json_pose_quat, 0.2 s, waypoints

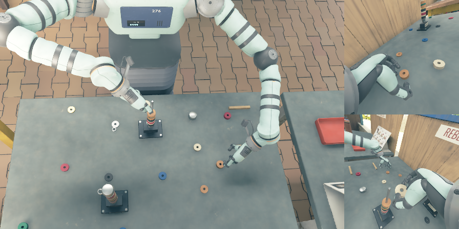R 448 -15 266, -24 41 -88, 86 50 0, 16, tips 14 19 91, 14 58 92, 5 37 56. L 582 300 47, -23 -41 -88, -87 50 0, 29, tips 12 -11 91, 13 -68 91, 5 -37 62. Base. Camera 899 -54 1142, -42 13 -90, 9 99 10
{"right": {"position": [0.448, -0.015, 0.266], "rotation": [0.211, -0.483, -0.841, -0.121], "gripper": 0.016, "thumb": [0.014, 0.019, 0.091], "index": [0.014, 0.058, 0.092], "middle": [0.005, 0.037, 0.056]}, "left": {"position": [0.582, 0.300, 0.047], "rotation": [0.209, 0.486, -0.840, 0.122], "gripper": 0.029, "thumb": [0.012, -0.011, 0.091], "index": [0.013, -0.068, 0.091], "middle": [0.005, -0.037, 0.062]}, "base": [0.000, 0.000, 0.000]}

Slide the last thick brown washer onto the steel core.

{"right": {"position": [0.444, -0.010, 0.266], "rotation": [0.214, -0.484, -0.841, -0.115], "gripper": 0.013, "thumb": [0.014, 0.020, 0.090], "index": [0.014, 0.056, 0.091], "middle": [0.005, 0.037, 0.055]}, "left": {"position": [0.589, 0.294, 0.041], "gripper": 0.026, "thumb": [0.013, -0.015, 0.090], "index": [0.014, -0.065, 0.091], "middle": [0.005, -0.037, 0.061]}}
